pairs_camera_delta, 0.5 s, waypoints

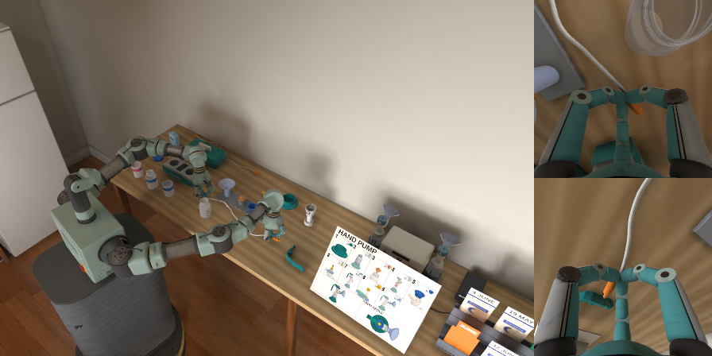R 26 264 1856, -1 74 67, 59 -54 60, 0, tips 0 -14 132, 6 2 134, -5 1 134. L -315 88 2043, 4 82 57, -48 51 -71, 1, tips 0 13 133, 5 -1 134, -5 -4 134. Base. Camera 1468, 1 -75 -67

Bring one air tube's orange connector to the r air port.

R: position x=-70 y=-98 z=-7 rotation rx=+5.0 ry=-10.6 rz=-18.3 grip=+5 thumb thumb_x=+0 thumb_y=+13 thumb_z=-9 index index_x=-19 index_y=-9 index_z=-18 middle middle_x=+19 middle_y=-9 middle_z=-18 | L: position x=-13 y=-86 z=-43 rotation rx=-2.6 ry=+7.1 rz=-13.9 grip=-1 thumb thumb_x=+0 thumb_y=-8 thumb_z=-5 index index_x=-12 index_y=+5 index_z=-10 middle middle_x=+12 middle_y=+8 middle_z=-10 | base forward=+0 left=+0 turn_left=+0.0
